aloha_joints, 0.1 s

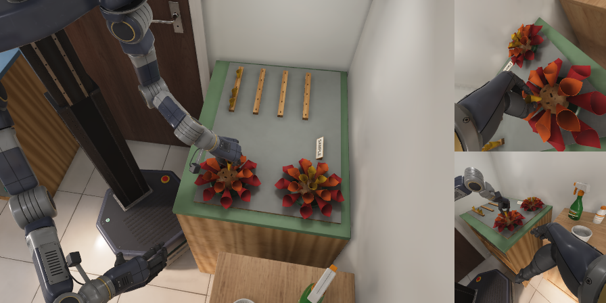R joints 17 44 -11 45 65 -104 -47, 501 -124 174, -55 42 -72, 52 85 10, 96, tips 15 -12 123, 21 106 124, 4 106 125, -13 107 122, -28 104 102. L joints 38 2 -47 102 -32 -88 43, 411 267 97, -18 13 -98, -74 -67 5, 4, tips 15 -34 124, 16 -61 124, 7 -45 63, -10 -43 56, -22 -42 50. Torso joints 698. Base. Camera 899 -103 1066, -45 34 -83, 65 76 -5
[0.666, 0.034, -0.813, 1.787, -0.554, -1.544, 0.747, 0.04, 0.015, -0.034, 0.124, 0.016, -0.061, 0.124, 0.007, -0.045, 0.063, -0.010, -0.043, 0.056, -0.022, -0.042, 0.050, 0.289, 0.771, -0.196, 0.787, 1.141, -1.816, -0.816, 1.00, 0.015, -0.012, 0.123, 0.021, 0.106, 0.124, 0.004, 0.106, 0.125, -0.013, 0.107, 0.122, -0.028, 0.104, 0.102, 0.698, 0.000, 0.000, 0.000]

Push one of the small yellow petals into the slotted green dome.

[0.666, 0.031, -0.813, 1.786, -0.555, -1.539, 0.748, 0.00, 0.016, -0.040, 0.122, 0.017, -0.055, 0.123, 0.007, -0.045, 0.063, -0.010, -0.043, 0.056, -0.022, -0.042, 0.050, 0.289, 0.771, -0.196, 0.787, 1.141, -1.816, -0.816, 1.00, 0.015, -0.012, 0.123, 0.021, 0.106, 0.124, 0.004, 0.106, 0.125, -0.013, 0.107, 0.122, -0.028, 0.104, 0.102, 0.698, 0.000, 0.000, 0.000]
